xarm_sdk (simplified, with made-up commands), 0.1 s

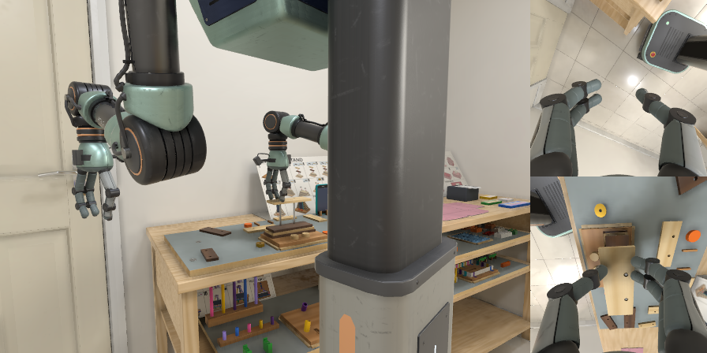R 401 -319 163, 1 0 -100, 96 -26 1, 32, tips 0 -24 145, 12 25 146, -12 25 146. L 436 199 191, 0 0 -100, -96 -27 0, 48, tips 0 33 146, 12 -32 146, -12 -32 146. Base. Camera -287 390 326, 72 -68 -10, -69 -72 -2
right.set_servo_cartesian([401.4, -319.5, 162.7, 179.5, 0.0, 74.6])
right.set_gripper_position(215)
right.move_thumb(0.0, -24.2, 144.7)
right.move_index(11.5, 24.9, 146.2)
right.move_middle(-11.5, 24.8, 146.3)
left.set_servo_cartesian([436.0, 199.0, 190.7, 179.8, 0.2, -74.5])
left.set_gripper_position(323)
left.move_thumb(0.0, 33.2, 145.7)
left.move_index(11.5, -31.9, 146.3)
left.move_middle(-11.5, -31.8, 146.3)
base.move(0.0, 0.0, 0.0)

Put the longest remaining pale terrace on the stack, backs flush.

right.set_servo_cartesian([401.4, -319.7, 158.7, 179.4, 0.0, 74.7])
right.set_gripper_position(116)
right.move_thumb(0.0, -5.2, 137.7)
right.move_index(11.5, 10.8, 142.1)
right.move_middle(-11.5, 9.8, 141.4)
left.set_servo_cartesian([436.1, 198.9, 190.6, 179.8, 0.2, -74.5])
left.set_gripper_position(329)
left.move_thumb(0.0, 33.3, 144.8)
left.move_index(11.5, -32.2, 146.3)
left.move_middle(-11.5, -32.1, 146.4)
